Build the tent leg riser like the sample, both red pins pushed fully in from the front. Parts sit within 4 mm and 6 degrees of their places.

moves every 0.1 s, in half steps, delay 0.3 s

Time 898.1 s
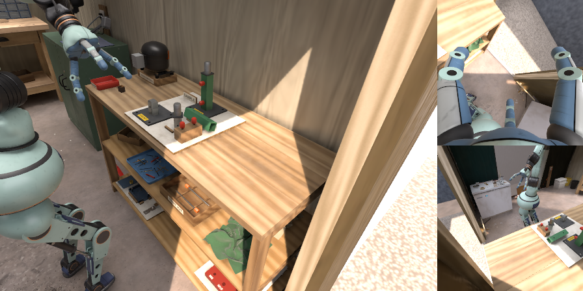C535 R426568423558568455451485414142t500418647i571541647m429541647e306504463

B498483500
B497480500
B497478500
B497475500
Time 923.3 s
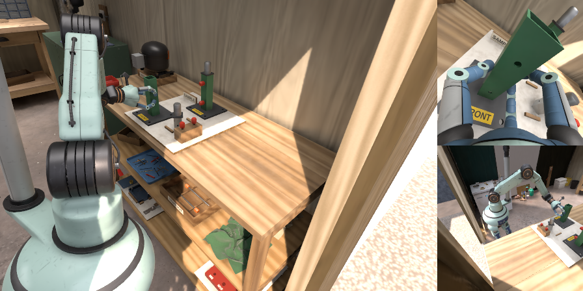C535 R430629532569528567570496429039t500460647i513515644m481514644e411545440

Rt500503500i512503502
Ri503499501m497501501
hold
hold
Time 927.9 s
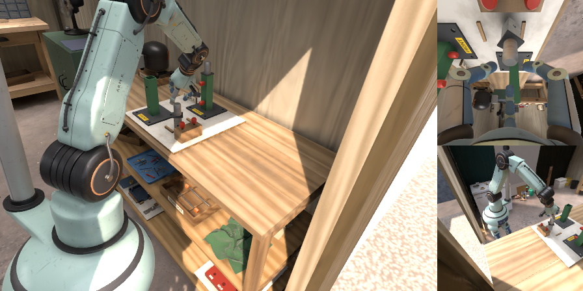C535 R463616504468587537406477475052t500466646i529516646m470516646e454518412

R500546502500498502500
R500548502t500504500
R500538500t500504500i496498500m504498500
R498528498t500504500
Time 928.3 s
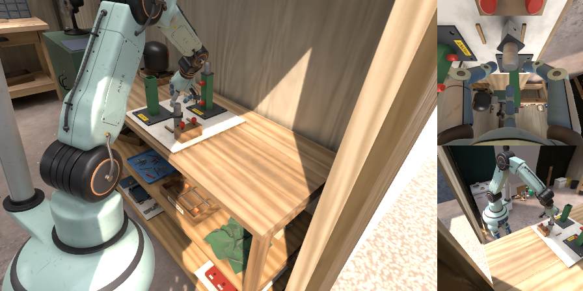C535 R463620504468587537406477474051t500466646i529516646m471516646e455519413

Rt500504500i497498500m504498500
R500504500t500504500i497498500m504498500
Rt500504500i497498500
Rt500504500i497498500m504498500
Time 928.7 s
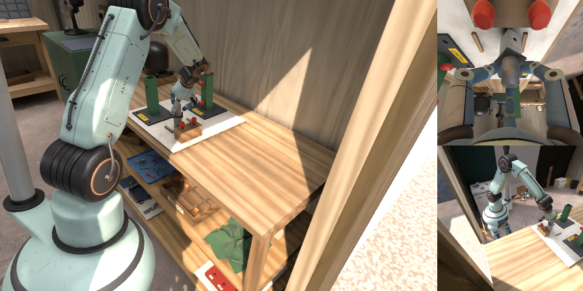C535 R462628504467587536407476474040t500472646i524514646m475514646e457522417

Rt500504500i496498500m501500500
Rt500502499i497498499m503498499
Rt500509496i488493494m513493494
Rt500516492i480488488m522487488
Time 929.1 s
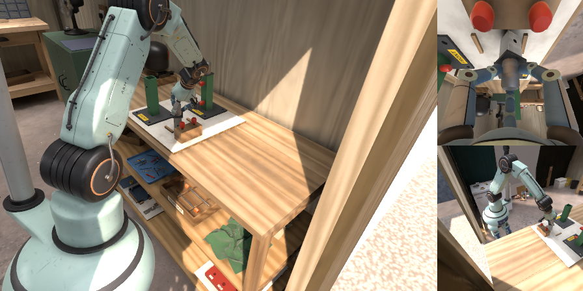C535 R462629504467587536407476474032t500477646i521512646m479512647e457522417

R500498500t500513494i484490491m517490491
R500494500t500512495i485491492m515491492
R500488500i485491493
R500480500500500500500t500513495i484491492m515492493
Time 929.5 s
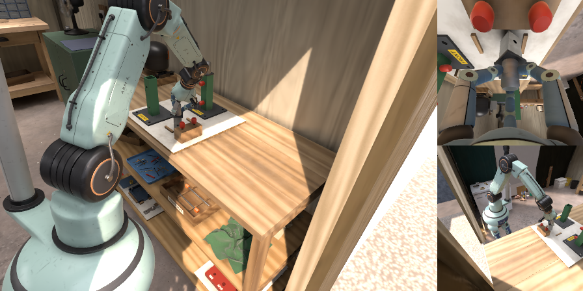C535 R462629504467587536407476474028t500478646i520511645m481511646e457522417

R500472500t500515493i481490490m517491491
R500466500t500517492i479488488m519490490
R500476500i478488487m520489489
R500490500
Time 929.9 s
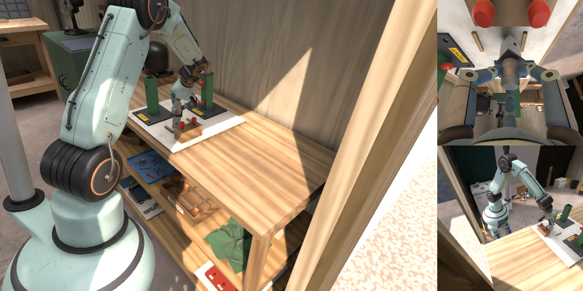C535 R462626504467587536407476474027t500478646i520511646m482510645e456522417

Rm519490489
hold
R498494500500502500500
R488472510496510500500
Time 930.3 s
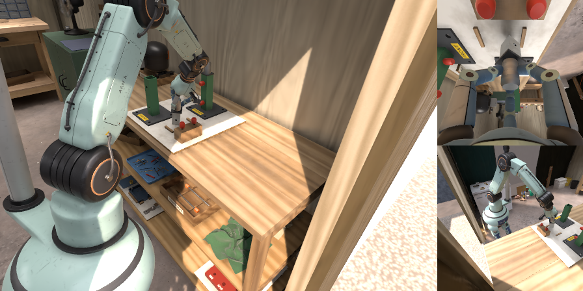C535 R462623505467587536407476474027t500479646i520511645m482510645e456520415

R476446522492518498500
R466422532490526496500
R460410536490532496500
R458408536492534498500
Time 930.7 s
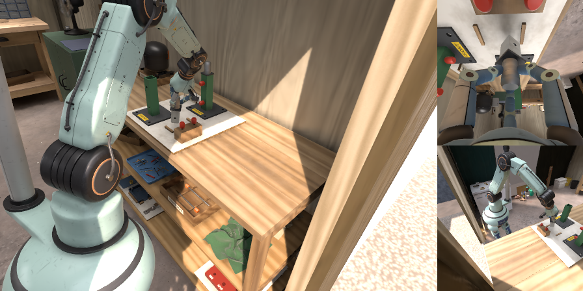C535 R461619506469588536405476479027t500479646i520511645m482510645e455520414

R458406536494536498500
R456406538496538498500
R452408540496538498500
R448420544496540498500t500518491i478487487m518490490
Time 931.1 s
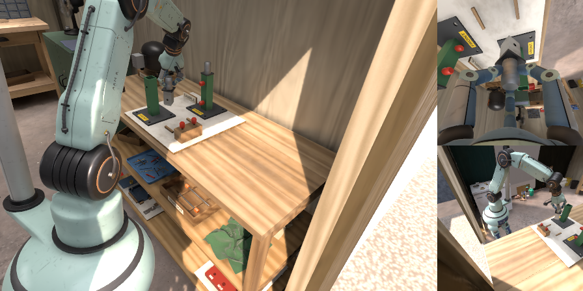C535 R452600514480591536403478503027t500479646i520511645m482510645e448516412

R442428550496544498500
R436444558498546498500
R432464560498544498500
R446494548498534498500
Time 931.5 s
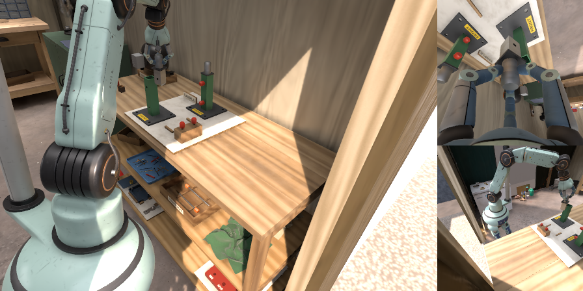C535 R442582523493593536408481533027t500479646i520510645m482510645e441516413

R466514532500522500500
R486514514
R498502502500502500500
R502498498500500500500
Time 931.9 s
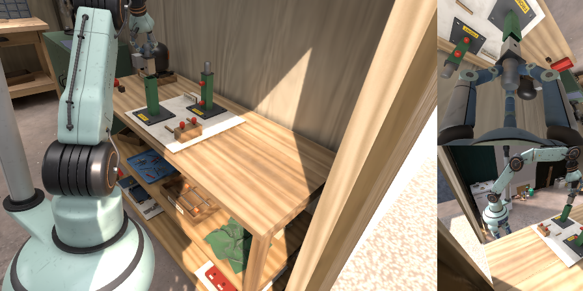C535 R430577534505594535420483558026t500479646i520510645m482510645e433525425

hold
hold
R502504498498500500500
R504510496496500500500
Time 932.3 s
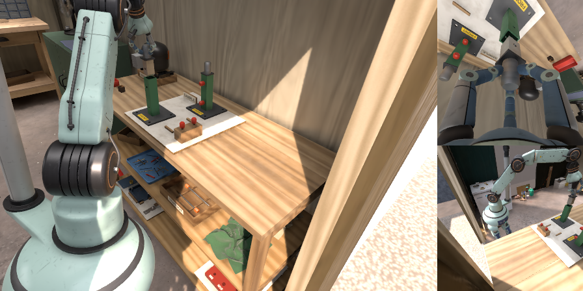C535 R429578535506594535422483560026t500479646i520510645m482510645e432527428

R504516498
R502520498
R500526498
R500528498
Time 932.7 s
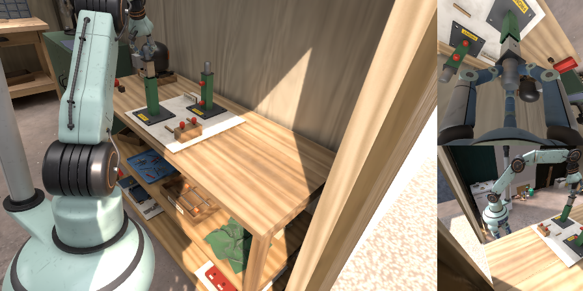C535 R430580535506594533422484560026t500479646i520510645m482510645e432527428

R500536500t501518491i479486487m517490491
R500542500
R500546498
R500542498
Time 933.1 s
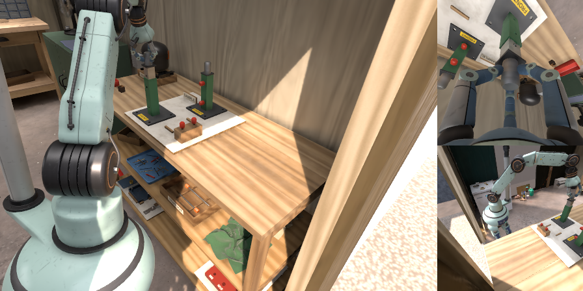C535 R430587535506594533422484560026t500479646i520510645m482510645e432527428

R500532498
R500522498
R500510498
hold
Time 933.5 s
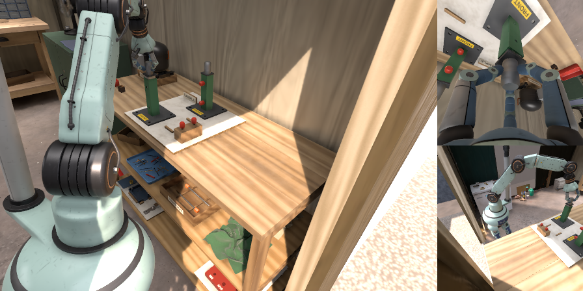C535 R430597535506594533422484560026t500479646i520510645m482510645e433528429

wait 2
R500502500t500509496i489492494m509495496
Rt500500501i499500500m501500500
Rt500498500i502501500m498501500
Rt500496500i504502500m497502500
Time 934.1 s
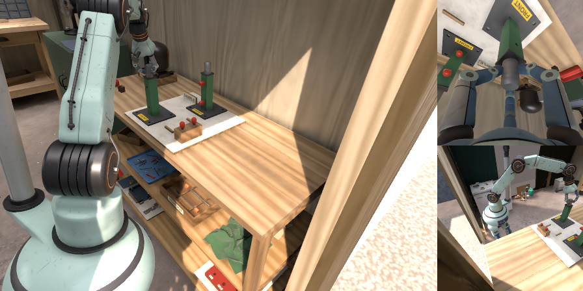C535 R430599535506594533422484560027t500479646i520511645m482510645e433528429

Rt500492500i507503500m493504500
Rt500491501i507504501m492505501
Rt500494501i504503501m494504501
Rm497502501
hold
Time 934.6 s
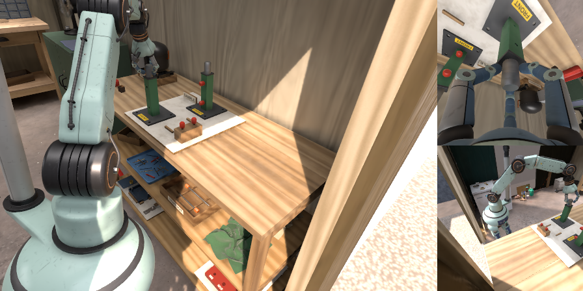C535 R430599535506594533422484560039t500472646i525513646m477513645e433528429

hold
R498472498
R500444492t500505500i496498500m504498500
R512442470496500502500t500506498i494497498m506496498
R524464448492498502500t500504500i496498500m503498500
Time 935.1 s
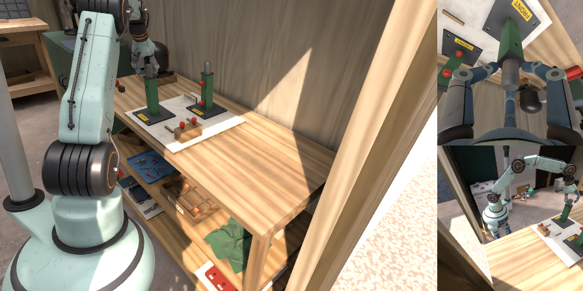C535 R430599535506594533422484560047t500468647i528516647m473516646e433528429

R538492432490498502500t500507498i492496498m508495498
R548520424488498502500t500499501i501501501m499501501
R552538428488498500500i501501501m499501501
R552548434486498500500t500497501m497502501
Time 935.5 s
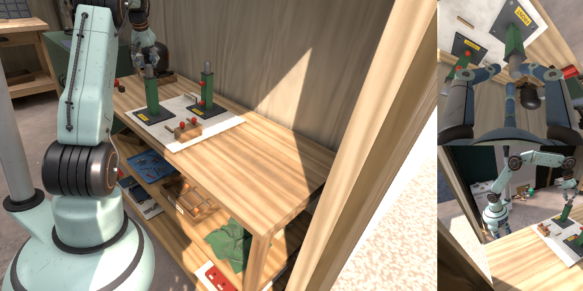C535 R433589527505595530421485560037t500473646i523513646m477513646e434523423

R552556438486500502500
R554560442486500502500
R554562446486500502500
R554566448486500502500
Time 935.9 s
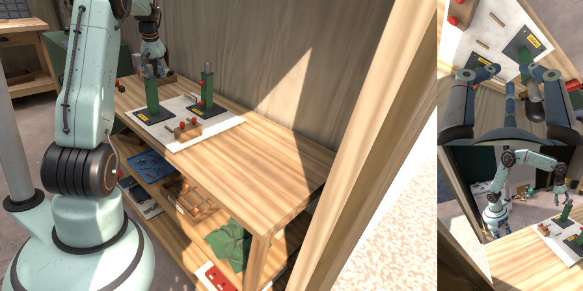C535 R444598511503598521421489560038t500473647i523514647m477514646e439516414

R552568450486500500500
R550566452486502500500
R550566450486502502500
R548562452488500502500
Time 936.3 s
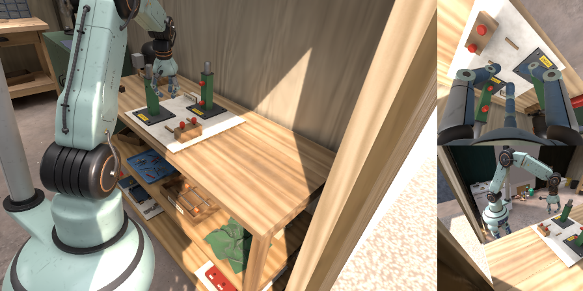C535 R456612499502599512421494561038t500473647i523514647m477514646e444516413

R540548460492500500500
R528534470494500500500
R514518484496500500500
hold
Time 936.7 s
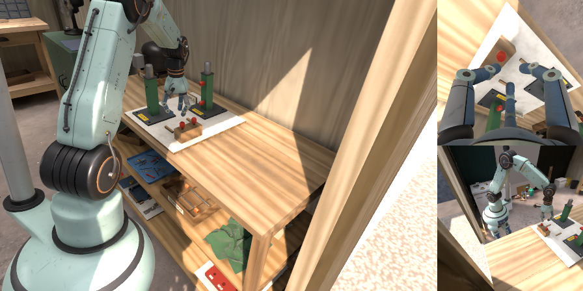C535 R466625489500600503421499562038t500473647i523514647m477514646e448518415

hold
hold
R502518498t500505500i496497500m504497500
R506536498500498500500
R504536500t500505500i495497500
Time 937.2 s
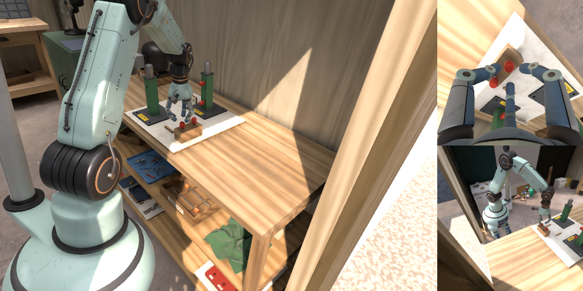C535 R469629486500600501421500562038t500473647i523514647m477514646e450519415

R502528500t500505500i495497500m504498500
R500514500t500505500i495497500m504498500
Rt500505500i495497500m504498500
Rt500505500i495497500m504498500
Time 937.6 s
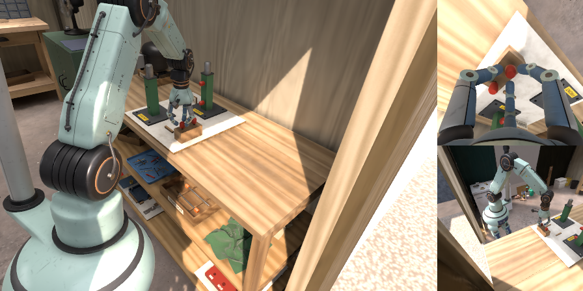C535 R470634485500600500421500561029t500478647i520511647m480511646e451521418

R500500500t500505500i495497500m504498500
Rt500504498i494497497m505497498
Rt500513493i482490489m517490490
R500498500t500522486i472484478m527484480
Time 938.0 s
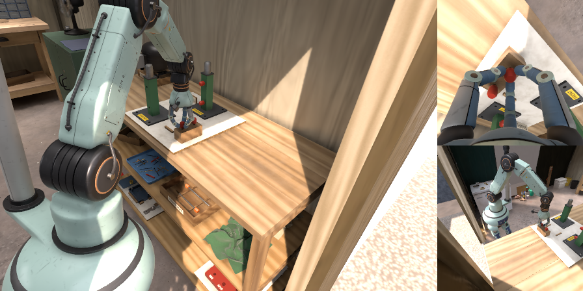C535 R470636485500600501421500561019t500483647i515508647m484509647e451521418

R500494500t500524485i470482476m530483477
R500484500
R500472500
R500454500t500517491i477486484m524487485
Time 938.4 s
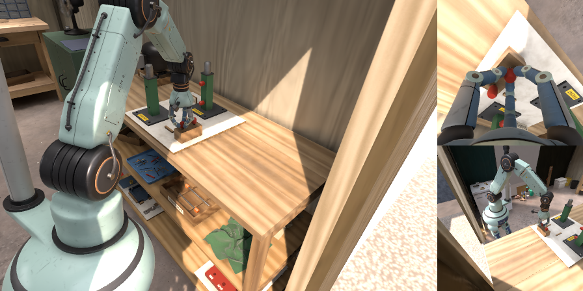C535 R470636485500600500421500561015t500485646i513508646m485508646e451521418

R500444500t500515492i479487486m522488487
R500448500
R500462500m522488486
R500478502
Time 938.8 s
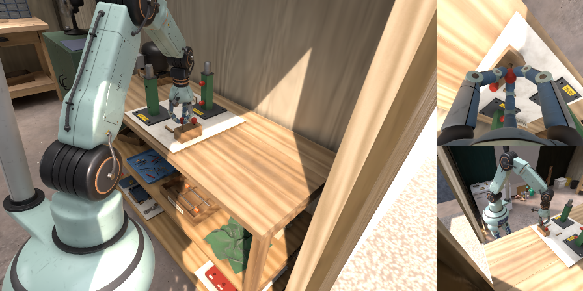C535 R470630485500600501421500561015t500486646i513508646m485508646e450519416

R500492500
hold
hold
R476498512498492484500
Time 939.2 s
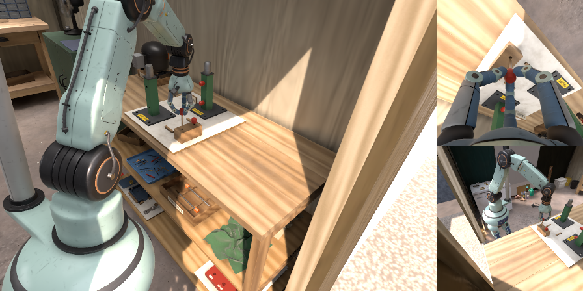C535 R470621485500600501421500561015t500485646i513508646m485508646e449517412

R450496524496482468500
R430500530494476458500
R424504532496472454500
R424508532498468452500
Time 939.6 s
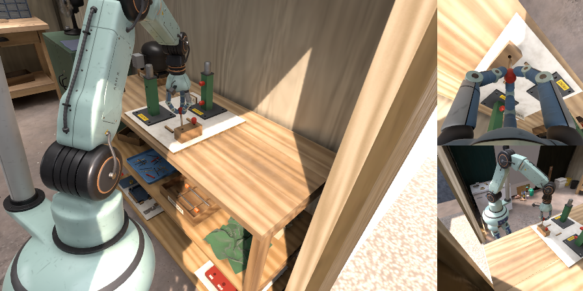C535 R467621487508600500419507558015t500485646i513508646m485508646e448517412

R424512528500466450500
R426518528502464450500t500517491i478486485m524488485
R430524526502464454500t500518490i477485483m525487483
R434528524502462454500t500521488i474484480m528486480
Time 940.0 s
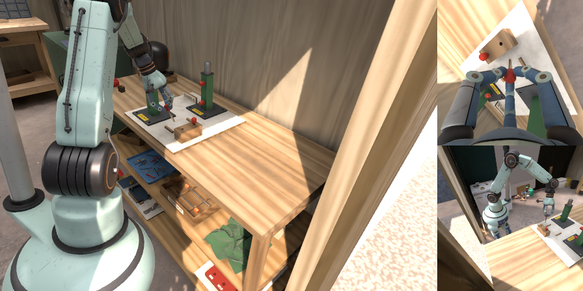C535 R452622494542591502416538539015t500485646i513508646m485508646e436519418

R436528522502462454500t500523486i471482477m530484477
R438530522502462454500m530484478
R440532522502462454500
R442534522502462454500
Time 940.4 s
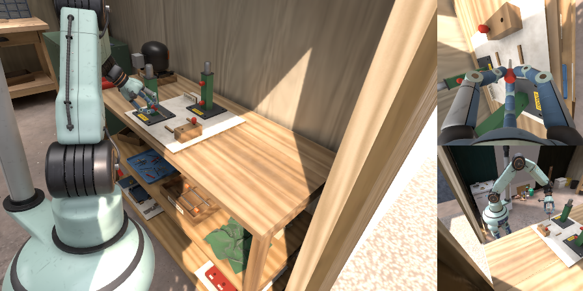C535 R437626500568571519427566517015t500485646i513507646m485508646e421525425

R444536522504464454500
R444538524506464454500
R444538526506464454500
R446538528508466452500
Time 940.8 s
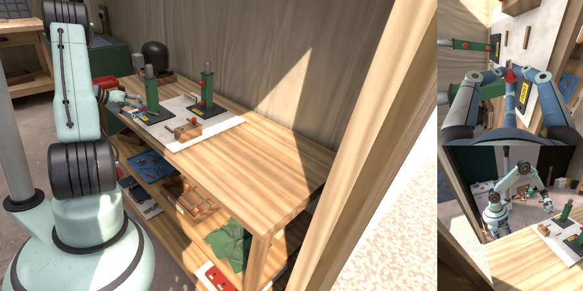C535 R424632506580544541452587501015t500486646i513507646m486508646e406537433

R452536528510470454500
R470530530508478466500
R492518528506486478500
R504508518504492488500
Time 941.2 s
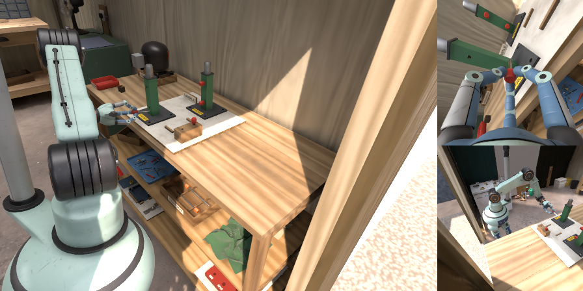C535 R412640512577513562485599497015t500486646i513507646m486508646e394555439

hold
hold
R500500500
Rt500524485i470482475m531483476
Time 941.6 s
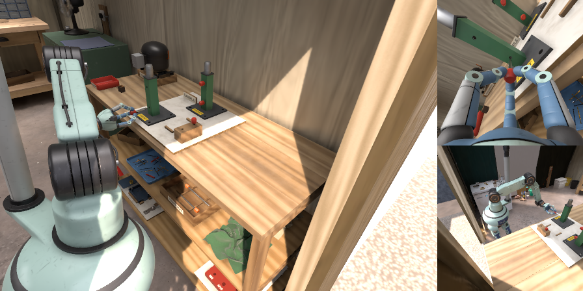C535 R409643517572500569500600501015t500486646i513507646m486508646e391567443

R506502506t500525485i469481474m532483475
R512502510t500525484i468481473
R514500512
R516500514
R518500518
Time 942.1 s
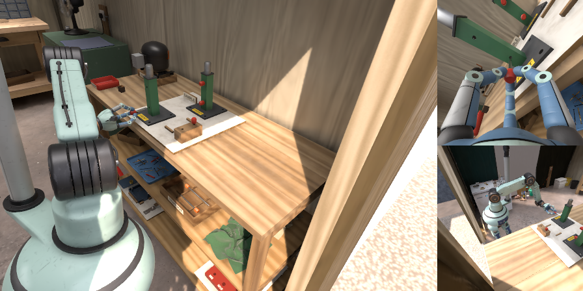C535 R410643518572500570500600501014t500486646i513507646m486508646e392567443

R522500520
R528500526
R534500530
R534500530
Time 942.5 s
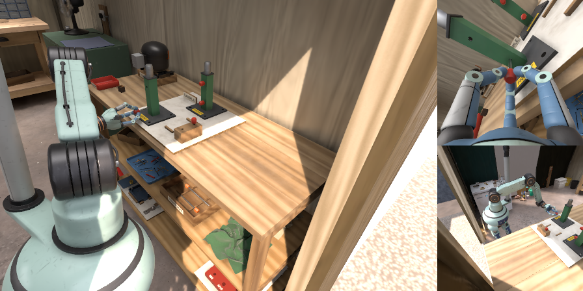C535 R413643521572500570500600501014t500486645i513508646m486509646e394568444

R532500528
R528500524500500502500
R522500520
R514500512
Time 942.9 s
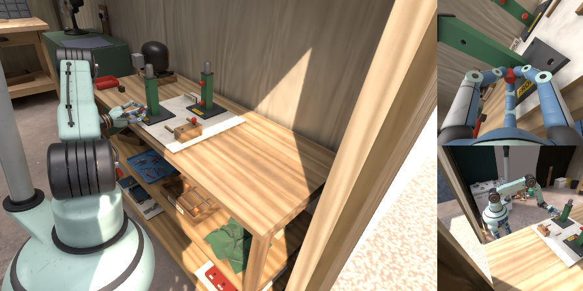C535 R419643526572500570500600501014t500486645i513508646m486509646e398568446

hold
hold
R504502502
R502502502t500519489i475485481m526486482
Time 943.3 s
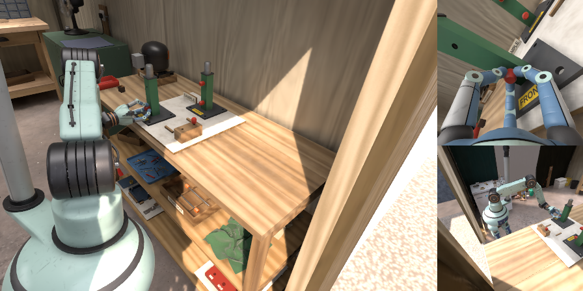C535 R423643529572500569499600501014t500486645i513508646m486509646e401569448

Rt500507497i491494495m510495495
Rt500499500i501500500m499500500
Rt500497500i502502500m497502500
Rt500496500i504503500m496503500
Rt500494500i506504500m495503500
Rt500494500i506503500
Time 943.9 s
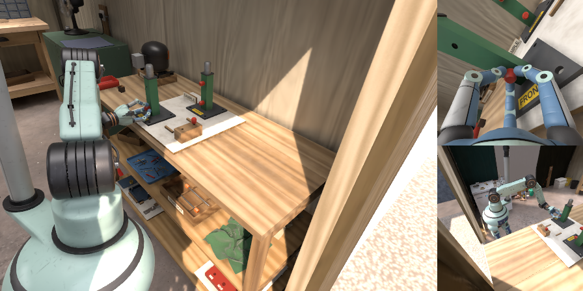C535 R423643529572500570499600501018t500484646i514508646m484509646e401569448

Rt500496501i506503501m498501501
Ri505502501
Ri502501501
hold
